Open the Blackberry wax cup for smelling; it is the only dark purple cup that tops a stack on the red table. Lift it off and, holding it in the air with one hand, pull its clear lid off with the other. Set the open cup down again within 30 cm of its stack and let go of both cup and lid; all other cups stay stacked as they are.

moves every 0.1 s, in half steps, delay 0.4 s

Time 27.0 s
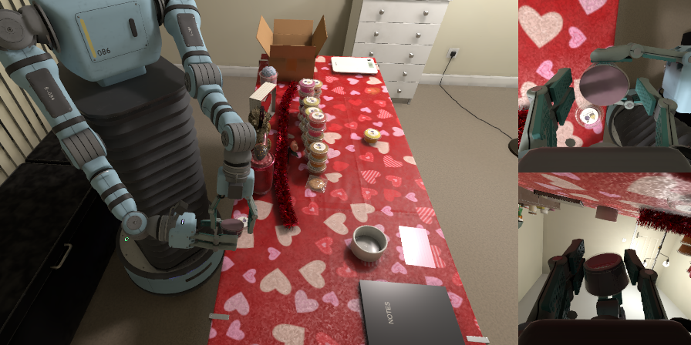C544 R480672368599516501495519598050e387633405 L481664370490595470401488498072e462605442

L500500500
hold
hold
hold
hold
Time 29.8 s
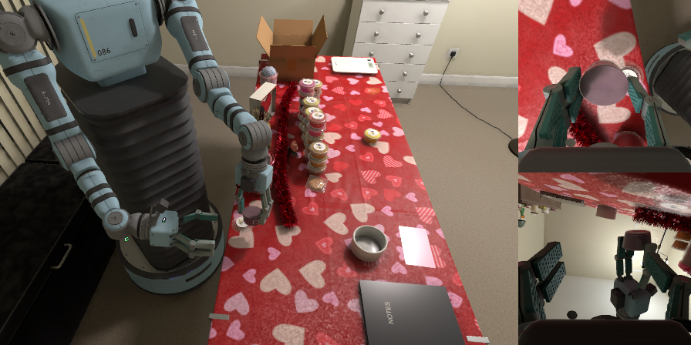C544 R469670368599516501495519598100e376639411 L494672387497599484409504542057e465612448

L509514540516534493500
L509516538513532494500
L508520536513530494500
L505526527511522496500
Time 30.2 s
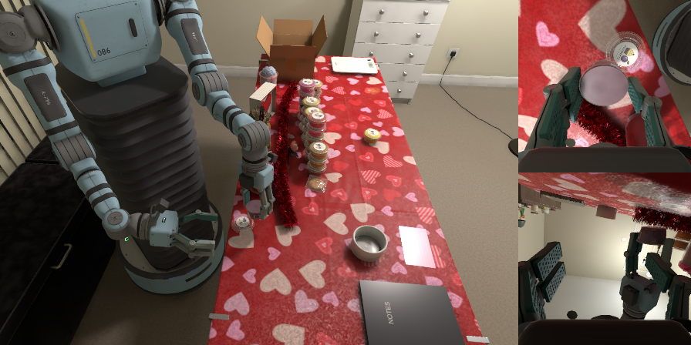C544 R469670368599516501495519598100e376639411 L496675394502600493423506563057e464616450

L501534514507512497500
L501534506502506498500
L500522502
L498512500500500500522
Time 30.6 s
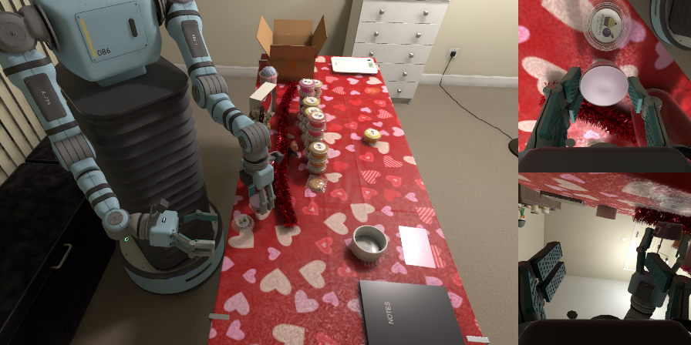C544 R469670368599516501495519598100e376639411 L499678402506600502440502580057e463619452

hold
hold
hold
L500500500
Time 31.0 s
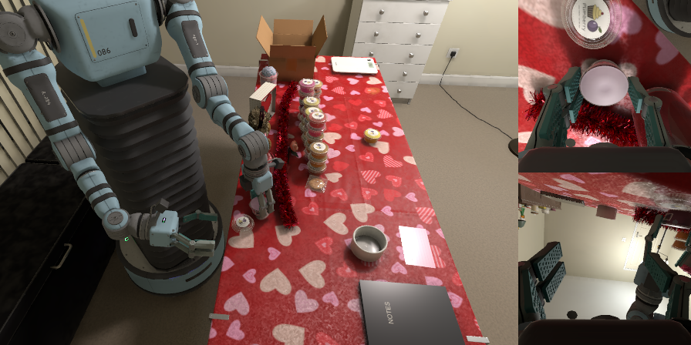C544 R469670368599516501495519598100e376639411 L499685405507600505445500584057e463619453

hold
hold
hold
L500490500
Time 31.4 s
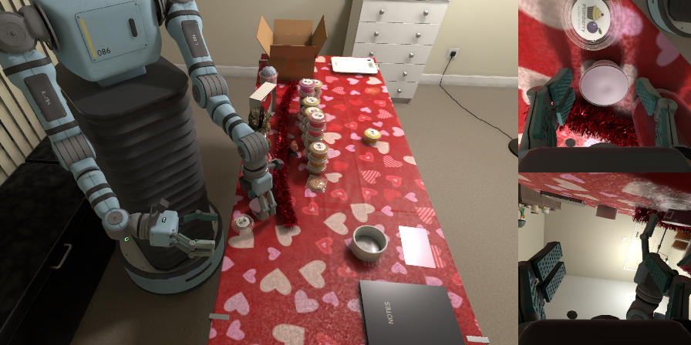C544 R469670368599516501495519598100e376639411 L499685404507600505445500583079e464619452

L500476500
L500456500
L500438500
L500424500
L500422502
L500438502
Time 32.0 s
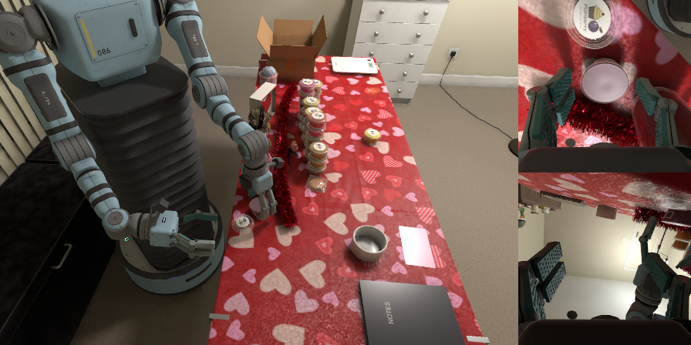C544 R469670368599516501495519598100e376639411 L499683404507600505445500583079e463619453

L500458502
L500480500
hold
hold
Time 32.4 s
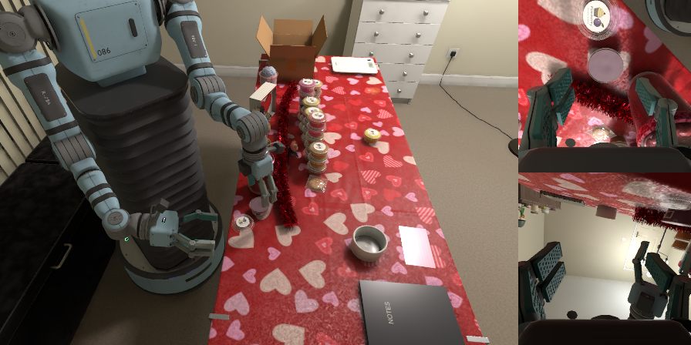C544 R469670368599516502495519598100e376639411 L499669404508600504445501583079e462620452

hold
hold
hold
hold
